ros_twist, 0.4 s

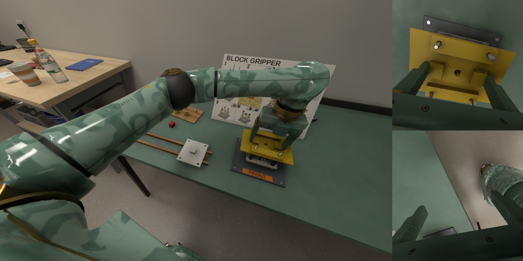R 387 -350 198, 1 0 -100, -100 5 -1, 110. L 547 -39 101, 0 0 -100, 14 -99 0, 91. Base. Head 29 46. Camera 185 38 445, 61 33 -72, 48 -88 0

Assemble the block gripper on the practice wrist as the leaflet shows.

right_twist: {linear: {x: 0.000, y: 0.000, z: 0.000}, angular: {x: 0.00, y: 0.00, z: 0.00}}
right_gripper: {position: 0.110}
left_twist: {linear: {x: -0.002, y: 0.001, z: -0.002}, angular: {x: 0.00, y: 0.00, z: 0.00}}
left_gripper: {position: 0.102}
cmd_vel: {linear: {x: 0.000, y: 0.000}, angular: {z: 0.000}}
head: {pan: 0.00, tilt: 0.00}
